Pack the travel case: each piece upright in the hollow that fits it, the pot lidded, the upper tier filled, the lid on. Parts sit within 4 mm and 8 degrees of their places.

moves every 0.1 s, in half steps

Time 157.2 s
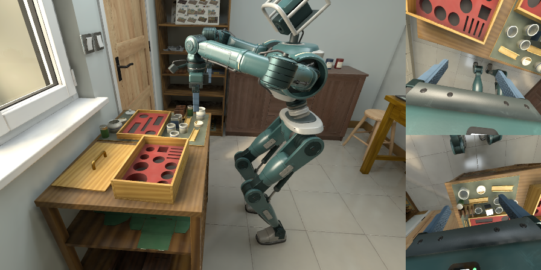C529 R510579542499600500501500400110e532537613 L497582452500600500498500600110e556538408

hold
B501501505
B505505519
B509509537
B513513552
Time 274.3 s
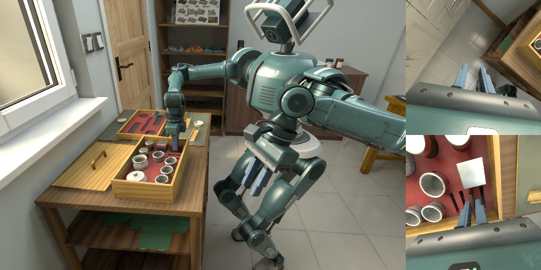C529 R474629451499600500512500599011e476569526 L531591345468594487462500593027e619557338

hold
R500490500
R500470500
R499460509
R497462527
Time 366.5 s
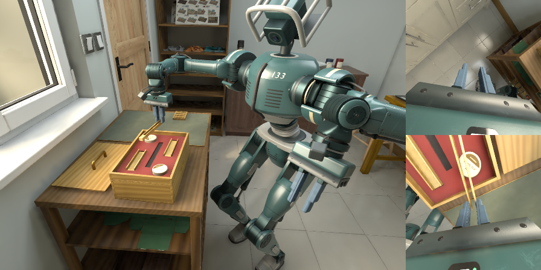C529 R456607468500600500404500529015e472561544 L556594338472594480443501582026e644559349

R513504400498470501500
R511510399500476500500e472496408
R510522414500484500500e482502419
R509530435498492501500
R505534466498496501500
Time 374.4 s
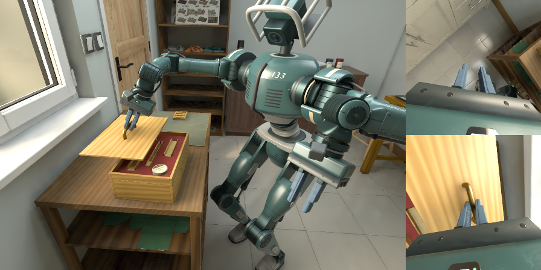C529 R437595431456589489410457511011e465553512 L556594338472594480443500582026e645559349

R601516479
R581528484
R559538487
R531540493
R512534498
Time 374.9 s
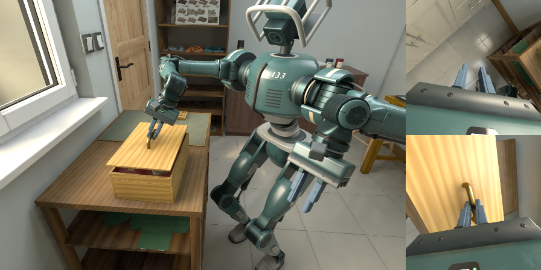C529 R455603427456589489410457511011e465556507 L556594337472594480443500582026e645559349

R504520501
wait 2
R500498500
hold
R500500500
R502502499
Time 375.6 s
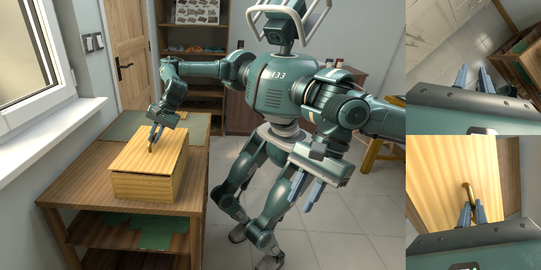C529 R456606427456589489410457511011e465558507 L556594337472594480443500582026e645559349

R502506499500502500500
R502508499
R500508500
R500506500
R500506500
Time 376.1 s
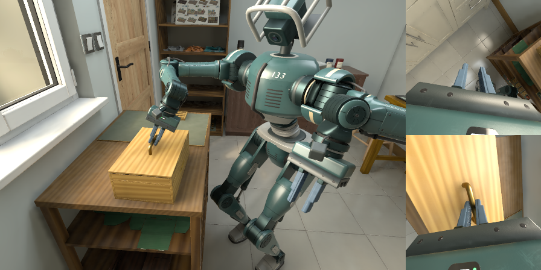C529 R456609427456589490410457512011e465559507 L556594337472594480443500582026e645559349

R500506500
hold
hold
R501504502
R501506502
hold
hold
R500498500
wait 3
R500500500500500500523 L500500500500500500515
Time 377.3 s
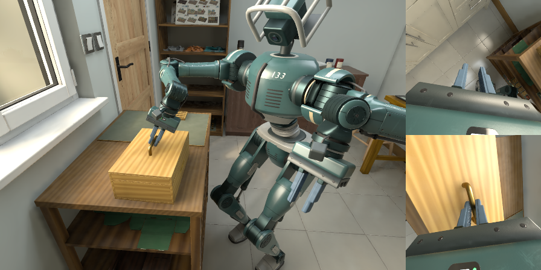C529 R456609427456589489410457512011e465560507 L556594338472594480443500582026e645559349

hold
L500500500
hold
hold
hold
R503496501500500500504 L500500500500500500515
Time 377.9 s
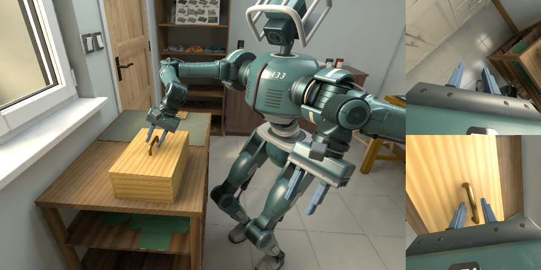C529 R456609427456589489410457512034e465560507 L556594337472594480443500582041e645559349

R510484503
R521466505500500500522 L500500500500500500528
R534442505
R541428502500500500540 L500500500500500500525
R546426498
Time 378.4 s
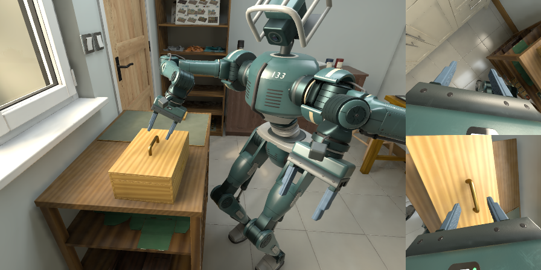C529 R463597428456589489410457512065e465554506 L556594337472594480443500582079e644559349

R543436495502500499535 L500500500500500500522
R531454498e507466483
R518472498e506470492
R508488499500500500500e503482497
hold
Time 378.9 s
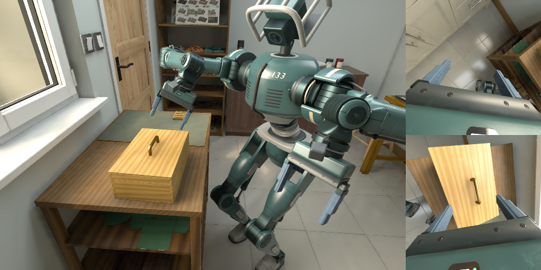C529 R470586427456589489410457512100e466546502 L556594337472594480443500582101e644559349

R498500501
hold
hold
hold
hold
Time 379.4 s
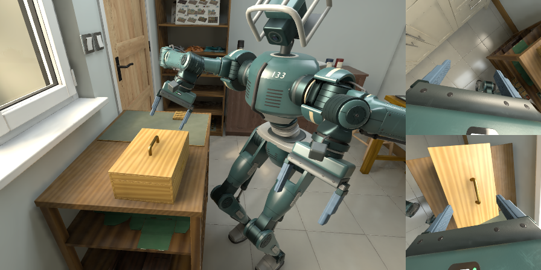C529 R470586427456589489410457512100e466546503 L556594337472594480443500582101e645559349

hold
hold
hold
hold
hold
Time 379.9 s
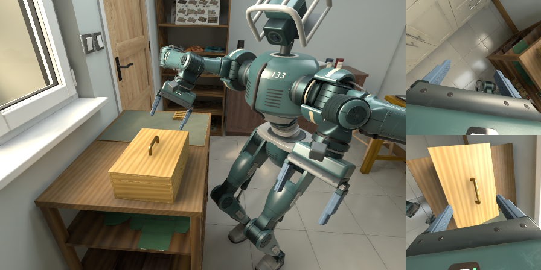C529 R470586427456589489410457512100e466546503 L556594337472594480443500582101e645559349

done
